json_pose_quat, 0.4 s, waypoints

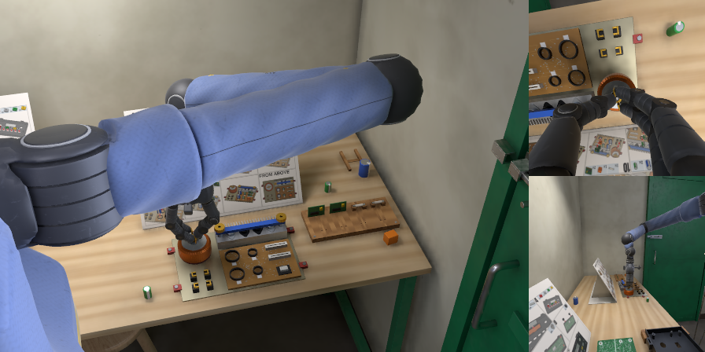R 497 -443 79, 0 0 -100, 25 97 0, 1, tips 0 -12 175, 15 7 176, -15 16 178. Base. Camera -591 -313 1180, 73 -21 -65, -27 -96 -1
{"arm": {"position": [0.497, -0.443, 0.079], "rotation": [0.002, 0.124, 0.992, 0.000], "gripper": 0.001, "thumb": [0.000, -0.012, 0.175], "index": [0.015, 0.007, 0.176], "middle": [-0.015, 0.016, 0.178]}, "base": [0.000, 0.000, 0.000]}

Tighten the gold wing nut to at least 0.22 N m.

{"arm": {"position": [0.498, -0.444, 0.079], "rotation": [0.000, 0.178, 0.984, -0.001], "gripper": 0.000, "thumb": [0.000, -0.004, 0.172], "index": [0.015, 0.003, 0.175], "middle": [-0.015, 0.002, 0.174]}}
